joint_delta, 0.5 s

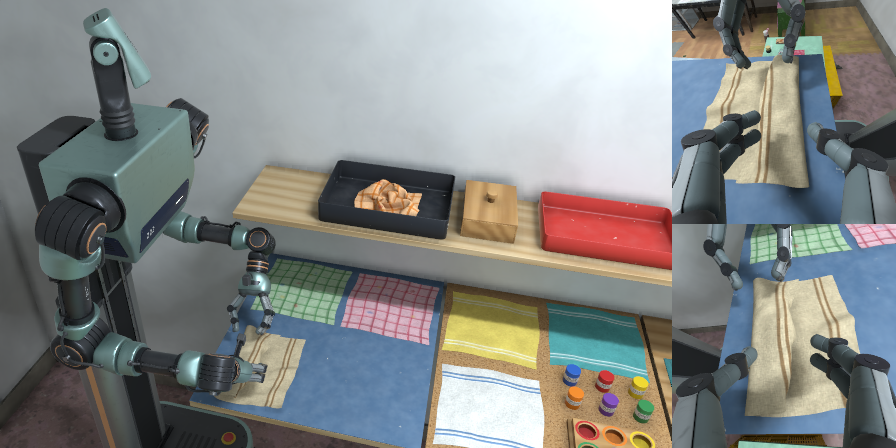R joints -16 -1 110 44 -96 6, 314 -67 842, -6 71 -70, 100 0 -8, 58, tips 0 -38 145, 12 37 147, -12 37 146. L joints -29 -1 118 47 -85 -5, 276 62 845, 8 -74 -67, -99 0 -11, 51, tips 0 35 146, 12 -34 147, -12 -33 147. Torso joints 781. Base. Camera 753 -1011 1975, -18 80 -56, 97 24 2

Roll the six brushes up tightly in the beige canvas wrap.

R478503543463514480517t500490500i500510500m500510500 L349562530641727239507t500504500i500497500m500496500
